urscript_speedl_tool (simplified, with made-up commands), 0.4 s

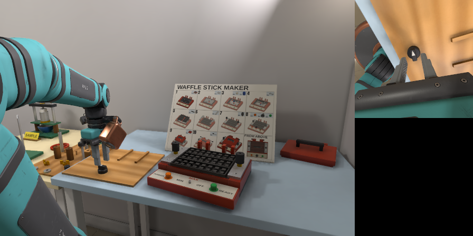R -271 320 714, 1 100 0, 42 0 91, 32. Camera 368, -1 24 97, 100 2 0

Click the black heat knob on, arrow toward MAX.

speedl(in_tool([0.001, 0.000, 0.007, 0.00, 0.00, 0.00]), a=5)
rq_move(181)
